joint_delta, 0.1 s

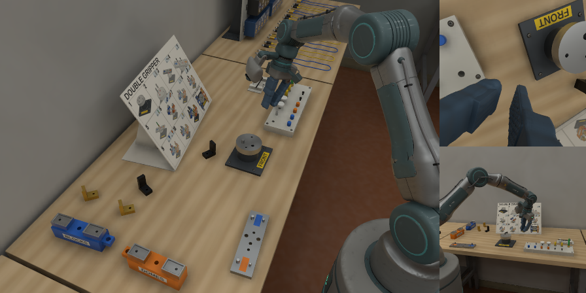R joints 34 42 76 17 67 -17, 592 -303 994, 9 26 -96, 40 87 27, 14. Torso joints 174. Base. Camera 152 608 1695, 42 -61 -67, -81 -59 3

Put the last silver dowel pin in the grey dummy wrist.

R526522477504477553500
